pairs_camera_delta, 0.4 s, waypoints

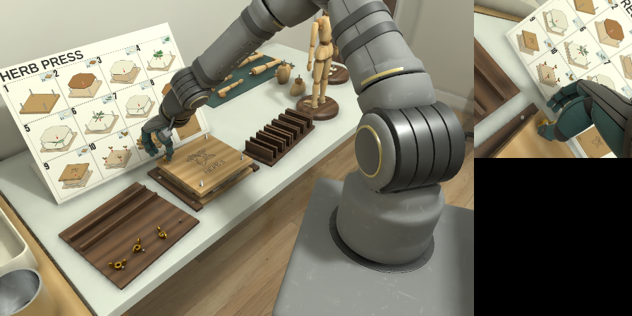R -176 -9 872, 3 79 61, -84 -31 45, 31, tips 10 17 104, 18 60 105, 4 61 105. Base. Camera 586, -2 -79 -61

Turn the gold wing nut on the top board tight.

position x=+10 y=-15 z=-16 rotation rx=-0.4 ry=-10.8 rz=-7.6 grip=-1 thumb thumb_x=+3 thumb_y=+2 thumb_z=+1 index index_x=+0 index_y=+0 index_z=+0 middle middle_x=+0 middle_y=+0 middle_z=+0 | base forward=+0 left=+0 turn_left=+0.0
